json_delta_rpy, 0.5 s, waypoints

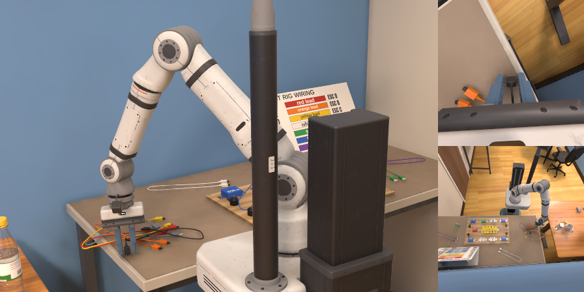R 385 305 844, -11 0 -99, 32 95 -4, 23. Base. Camera -1044 737 1576, 85 -43 -29, -46 -89 -3

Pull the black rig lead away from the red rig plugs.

{"arm": {"position": {"x": 0.6, "y": 0.5, "z": 0.2}, "rotation": {"roll": 0.6, "pitch": 0.9, "yaw": 0.2}, "grip": 0.00}}
